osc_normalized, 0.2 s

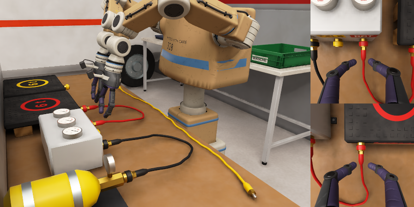R 463 -57 92, 26 -1 -97, -3 -100 1, 27, tips 0 -22 146, 0 22 147. L 481 111 93, 28 1 -96, 3 -100 0, 28, tips 0 22 146, 0 -22 147. Base. Camera 743 960 448, -45 -82 -35, -88 48 1

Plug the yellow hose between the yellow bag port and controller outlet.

[-0.110, -0.132, 0.080, 0.005, -0.009, -0.128, 0.42, 0.000, -0.019, 0.001, 0.000, 0.016, 0.001, -0.098, 0.140, 0.072, 0.015, 0.000, 0.146, 0.42, 0.000, 0.013, -0.003, 0.000, -0.007, -0.002, 0.000, 0.000, 0.000]
